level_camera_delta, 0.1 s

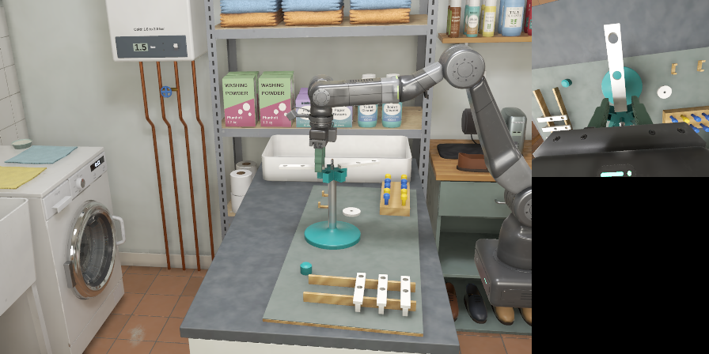R 134 581 1604, -3 100 0, 25 1 97, 40. Base. Camera 819, -1 36 93, 100 4 0

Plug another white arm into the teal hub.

R500487500 B500500500
